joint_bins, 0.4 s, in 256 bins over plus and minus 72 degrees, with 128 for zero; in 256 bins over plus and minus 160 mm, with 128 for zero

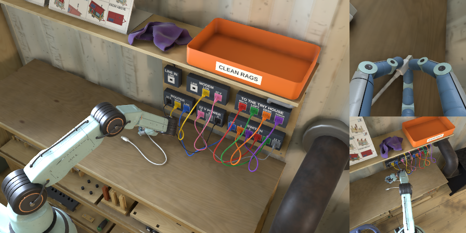R joints 19 59 69 -117 -68 123, 632 -16 27, 24 77 -59, 96 -11 25, 11, tips 0 -17 146, 9 5 144, -12 8 146. Torso joints 283. Base. Camera -338 -801 1298, 61 38 -70, 52 -85 0

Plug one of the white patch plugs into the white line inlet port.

131 110 149 140 136 122 0 128 128 128 128 128 128 128 128 128 128 128 128 128
